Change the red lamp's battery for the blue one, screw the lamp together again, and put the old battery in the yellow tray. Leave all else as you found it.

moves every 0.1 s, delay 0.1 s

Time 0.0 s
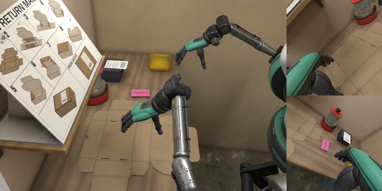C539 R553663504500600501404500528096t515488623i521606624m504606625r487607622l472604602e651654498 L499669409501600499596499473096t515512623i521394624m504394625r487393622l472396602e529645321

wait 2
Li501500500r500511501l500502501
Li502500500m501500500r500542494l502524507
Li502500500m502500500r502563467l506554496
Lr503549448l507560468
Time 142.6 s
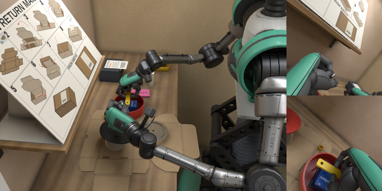C539 R482693482498600500400498506007t518531606i519562608m506545563r490543556l478542551e579664524 L478656430500517599597524495000t509462625i520462572m506463571r491463559l478462555e577655346

R500506500491498501500
R501507500493498500500
R501506500497499500500
R500504500
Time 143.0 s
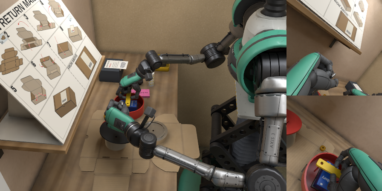C539 R482695482498600492400498504007t518531606i519562608m506545563r490543556l478542551e581665525 L478656430500517599597524495000t509462625i520462572m506463571r491463559l478462555e577655346

R500504500
R500503500
R501503500
hold
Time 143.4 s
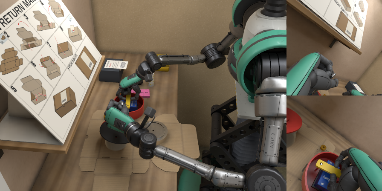C539 R482697482497600491400498504007t518531606i519562608m506545563r490543556l478542551e582665525 L478656430500517599597524495000t509462625i520462572m506463571r491463559l478462555e577655346

hold
hold
R500495500
R500491500
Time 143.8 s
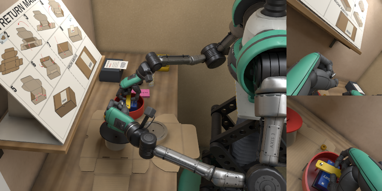C539 R482697482497600491400498504007t518531606i519562608m506545563r490543556l478542551e582665525 L478656430500517599597524495000t509462625i520462572m506463571r491463559l478462555e577655346

R500489500
R500491500
hold
hold
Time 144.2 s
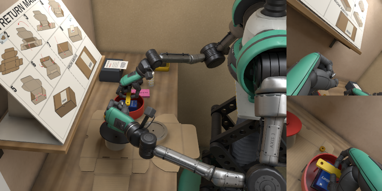C539 R482693482497600491400498504007t518531606i519562608m506545563r490543556l478542551e581665525 L478656430500517599597524495000t509462625i520462572m506463571r491463559l478462555e577655346

R500499500
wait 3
R501503501500502500500
R502506501501503500500
R502507501
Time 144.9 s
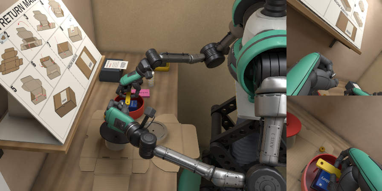C539 R482693482497600491400498505007t518531606i519562608m506545563r490543556l478542551e581665525 L478656430500517599597524495000t509462625i520462572m506463571r491463559l478462555e577655346

R500505500
R500505500
R500504500
R501503500
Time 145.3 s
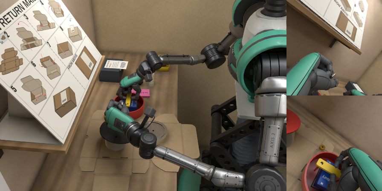C539 R483696482497600492400498507007t518531606i519562608m506545563r490543556l478542551e582665524 L478656430500517599597524495000t509462625i520462572m506463571r491463559l478462555e577655346

R501502500
hold
hold
hold
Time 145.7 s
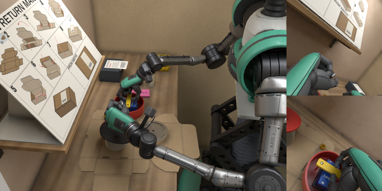C539 R483697482497600492400498507007t518531606i519562608m506545563r490543556l478542551e583665524 L478656430500517599597524495000t509462625i520462572m506463571r491463559l478462555e577655346

R500506500e500499502
R500511500
R500513500
R500510500
R500505500
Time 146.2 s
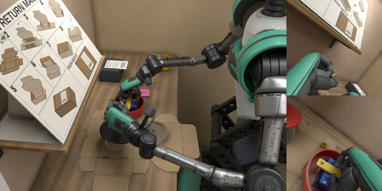C539 R483701482497600492400498507007t518531606i519562608m506545563r490543556l478542551e583665524 L478656430500517599597524495000t509462625i520462572m506463571r491463559l478462555e577655346

hold
hold
Rt500501500i500495498 L500501511502498499500
R500501501i500498499 L500503523504497498500
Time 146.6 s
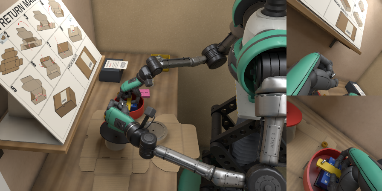C539 R483702482497600492400498507007t518531606i519562608m506545563r490543556l478542551e583665524 L478656430500517599597524495000t509462625i520462572m506463571r491463559l478462555e577655346

Rt500499500i500501500 L501505536506495497500e496512514
R500501501t500498500 L501505543507494496500e494514519
R500500501t500497500i500502500 L501506547508494496500e494516524
R500497501t500497500i500503500 L501505545508494496500e494517528
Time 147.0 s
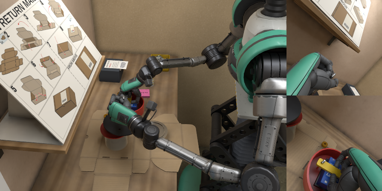C539 R483702482497600492400498507009t518530606i518563608m506545563r490543556l478542551e583666524 L478657443495509599598520503000t509462625i520462572m506463571r491463559l478462555e576659352

R501488500t499494502i499506500m500500502r500499501l500499501 L501506539507494496500e497515526
R501477501500501500500t499492501i499508500m500499506r500499502l500499504 L502504530505495497500
R504470504498506501500t499495500r500498506l500499503 L501501517
R509471509496511501500m500500506r500499504l501499505
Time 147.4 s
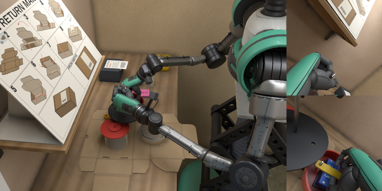C539 R483697482497600492400498507018t517523607i517569608m506544565r490542557l478541552e582665525 L479659459487500599598514512000t509462625i520462572m506463571r491463559l478462555e574666363

R517476517495515501500m500500506r500497504l501499504 L500500500500500500500
R523480524495517500500r500498503l501499504
R528485528495518500500r500499503
R530487530495518501500m500500501
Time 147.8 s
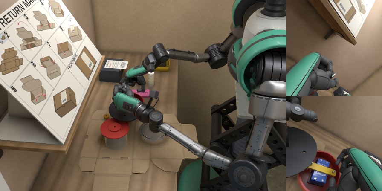C539 R489687488493599487404497527022t516521607i517573608m506544573r490539563l479539558e588667526 L479659461487499599598513513000t509462625i520462572m506463571r491463559l478462555e574666364

R530489530495518501500r500501501l500500501
R529490529495517500500r500501501e528502510
R524491524496514500500r500501501
R517493518497511500500r500501501
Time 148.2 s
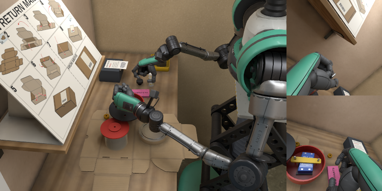C539 R501682500488598482413498550022t516521606i517573608m506544574r490540565l479539560e600668530 L479659461487499599598514513000t509462625i520462572m506463571r491463559l478462555e574666364

R509496510498507500500r500500501
hold
hold
R500500500
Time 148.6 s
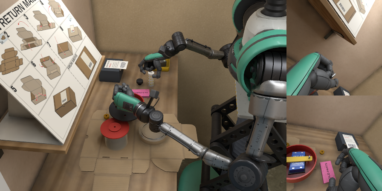C539 R506680504485597480419500559022t516521606i517573608m506544574r490540566l479539560e605669531 L479659461487499599598514513000t509462625i520462572m506463571r491463559l478462555e574666364

hold
Rt501498504i499503505m500500504
Rt501490513i500514514m499504522
Rt502478517i502525516m498527543
Rt498471511i504527509m499552543
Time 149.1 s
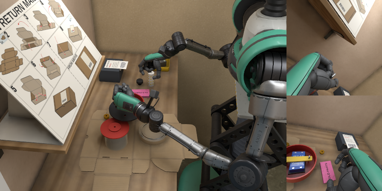C539 R506680505485597480419500559034t518515616i516583620m506545590r490540566l479539560e605669531 L479659461487499599598514513000t509462625i520462572m506463571r491463559l478462555e574666364

Rt499479503i506513502m501554525
Rt498490499i505506499m502533506
Rt499496499m501516500
hold
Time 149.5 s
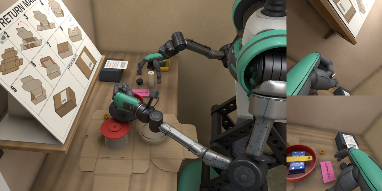C539 R506680505485597480419500559096t516490623i523604624m506602625r490540566l479539560e605669531 L479659461487499599598514513000t509462625i520462572m506463571r491463559l478462555e574666364

hold
hold
Rt500501500i500496501m500498499 L501501510
Rt500507501i500489501m500492499 L501502522
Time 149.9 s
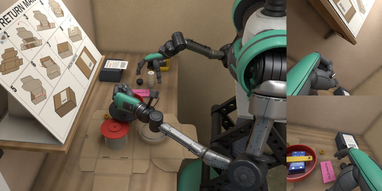C539 R506680505485597480419500559096t515488623i523605624m506607625r490540566l479539560e605669531 L479659461487499599598514513000t509462625i520462572m506463571r491463559l478462555e574666364

Rt500512501i500485501m500488500 L500501534499499500500
Rt500515501i500487501m500487501 L500502541
Rt500513500i500488500m500487500 L501506543499499499500
Rt499512500i500489500m500488500 L502511541
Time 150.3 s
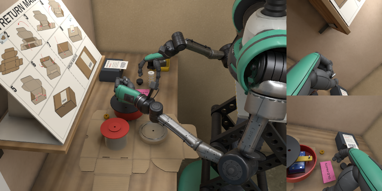C539 R506680505485597481419500559073t516502625i523588626m506592625r490540566l479539560e605669531 L479660475486500599598514514000t509462625i520462572m506463571r491463559l478462555e569668370

Rt500514500i500490500m500488500 L501514533
Rt500512500i500495500m500488500 L501515524499500500500
Rt500504500i500495500m500495500 L501511512
Rt500502500i500496500m500495500
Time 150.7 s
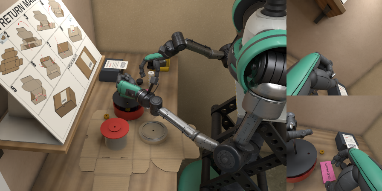C539 R506680505485597480419500559044t515518624i523577626m506577625r490540566l479539560e605669531 L480666488486501599598513514000t509462625i520462572m506463571r491463559l478462555e569671384

Rt500499500i500499500m500499500
Rt500505499i500498499m500497499r500500499l500500499
Rt500501500i500499500m501499500r499500500l501500500
Rt500502500i500498500
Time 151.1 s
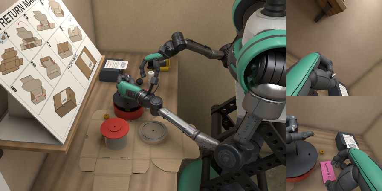C539 R506680504485597480419500559039t515520624i523574625m506574625r490540565l478539559e605669531 L480666488486501599598513514000t509462625i520462572m506463571r491463559l478462555e570672385

Ri501500500r500500501 L500500501
L500501502499499500500
L500502502
L500504501
L501505500499500500500
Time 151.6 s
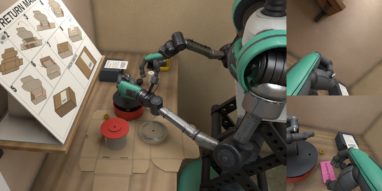C539 R506680505485597480419500559038t515520624i524573625m507574625r490540566l479539560e605669531 L480667489485502599598514515000t509462625i520462572m506463571r491463559l478462555e570672386

L501505500
L500504500
L500504500
hold
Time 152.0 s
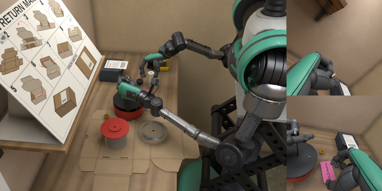C539 R506680505485597480419500559038t515520624i524573625m507574625r490540566l479539560e605669531 L480669489485502599598514515000t509462625i520462572m506463571r491463559l478462555e572673388

L500501500
hold
hold
L500506500
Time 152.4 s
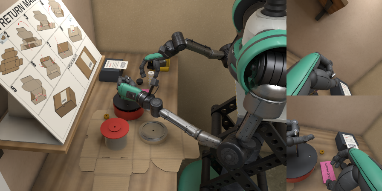C539 R506680505485597480419500559038t515520624i524573625m507574625r490540566l479539560e605669531 L480669489485502599598514515000t509462625i520462572m506463571r491463559l478462555e573673389

L500511500e516503520
L501510500e513502516
Le504501506
hold
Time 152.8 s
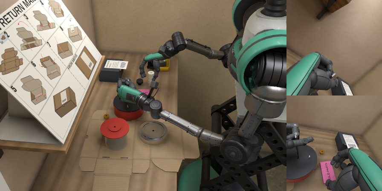C539 R506680505485597480419500559038t515520624i524573625m507574625r490540566l479539560e605668531 L480672489485502599598514515000t509462625i520462572m506463571r491463559l478462555e577674395

hold
Lt505506502i500501500m500502502
Lt508517502i500501500m499502502
Lt508521502i499500500m499503501
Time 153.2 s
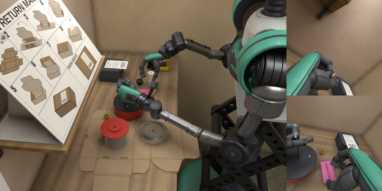C539 R506680504485597480419500559038t515520624i524573625m507574625r490540566l479539560e605669531 L480672489485502599598514515000t511464626i520462572m506463571r491463559l478462555e577674394

Lt508522500i500499500m499503501
Lt501520498m500502500
Lt496518497
Lt493518496m501498499
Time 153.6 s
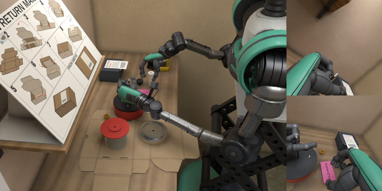C539 R506680505485597480419500559038t515520624i524573625m507574625r490540566l479539560e605669531 L480673489485502599598514515011t520490627i520461572m505466573r491463559l478462555e578674394

Lt495513497m501497499
Lm501497500
Lm501497500
Lm500499500
